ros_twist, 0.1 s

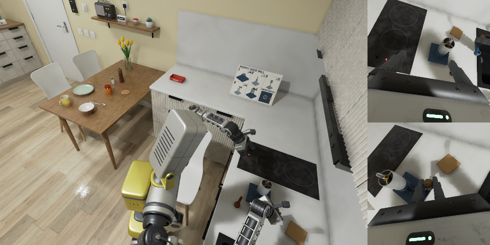R 592 21 167, 66 34 -67, 43 -90 -3, 21. L 485 287 237, 70 -19 -69, -27 -96 0, 108. Base. Camera 143 -414 1058, -6 74 -68, 99 13 6

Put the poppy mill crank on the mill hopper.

right_twist: {linear: {x: 0.033, y: 0.097, z: 0.159}, angular: {x: 0.00, y: -0.04, z: 0.27}}
right_gripper: {position: 0.000}
left_twist: {linear: {x: 0.000, y: 0.000, z: 0.000}, angular: {x: 0.00, y: 0.00, z: 0.00}}
left_gripper: {position: 0.108}
cmd_vel: {linear: {x: 0.000, y: 0.000}, angular: {z: 0.00}}
